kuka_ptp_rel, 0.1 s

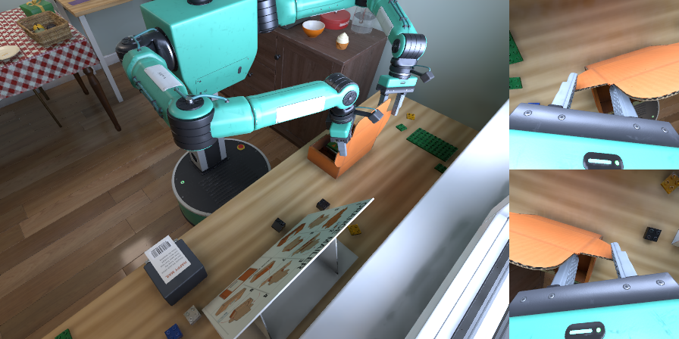R joints 96 10 -94 84 -90 71 -131, 626 104 179, 17 24 -96, 45 -88 -14, 50. L joints 106 61 -108 100 102 -68 13, 620 335 179, 18 -24 -95, -40 -90 15, 50. Torso joints 530. Base. Camera 921 -489 804, -50 40 -77, 64 77 -2

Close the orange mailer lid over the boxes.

R: PTP_REL {A1 0.12, A2 0.22, A3 -0.20, A4 0.94, A5 -1.11, A6 -0.52, A7 4.64}
L: PTP_REL {A1 0.14, A2 0.57, A3 -0.04, A4 1.04, A5 -1.25, A6 0.85, A7 4.76}
L: GRIP(50.4)
